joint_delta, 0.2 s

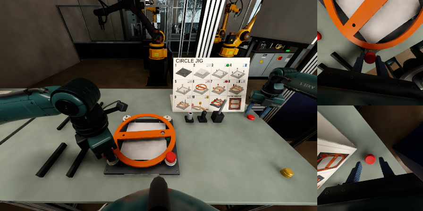R joints 99 57 -107 57 -81 84 -151, 533 -505 887, 0 -1 -100, -50 -87 0, 51. L joints 89 49 -76 138 99 -99 39, 288 158 942, 0 0 -100, -77 -64 0, 33. Torso joints 323. Base. Head 0 38. Camera 115 0 1264, 79 0 -61, 0 -100 0

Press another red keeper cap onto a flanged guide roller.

R478497500491502480500500 L481503488503473514496467
